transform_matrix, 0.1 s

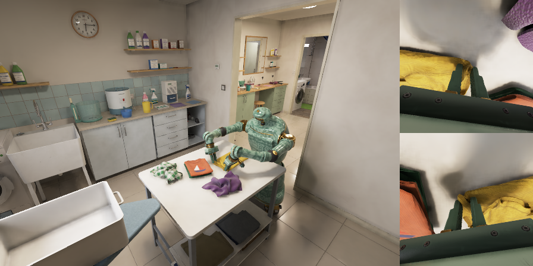R 747 -49 819, 1 40 -92, -100 -3 -2, 17. L 742 90 818, 2 -41 -91, 100 4 1, 16. Base. Camera 1607 932 1637, -54 -74 -40, -80 60 -2
right matrix: 0.034 -0.999 0.011 0.747 -0.915 -0.026 0.402 -0.049 -0.402 -0.024 -0.915 0.819; gripper: 0.017
left matrix: -0.032 0.999 0.023 0.742 0.911 0.038 -0.411 0.090 -0.412 0.007 -0.911 0.818; gripper: 0.016
base: 0.000 0.000 0.000

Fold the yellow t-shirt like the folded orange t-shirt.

right matrix: 0.034 -0.999 0.010 0.744 -0.915 -0.027 0.401 -0.049 -0.401 -0.023 -0.916 0.817; gripper: 0.008
left matrix: -0.033 0.999 0.023 0.738 0.911 0.040 -0.409 0.090 -0.410 0.007 -0.912 0.813; gripper: 0.010
